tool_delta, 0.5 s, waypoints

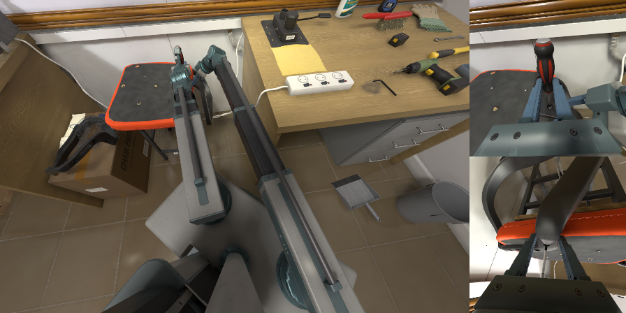R -233 619 786, -63 74 21, -27 4 -96, 47. L -267 519 793, -21 32 92, 98 0 22, 20. Camera 1211, 0 89 45, 100 0 0

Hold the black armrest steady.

R501498500501500502491 L497500503499498501480
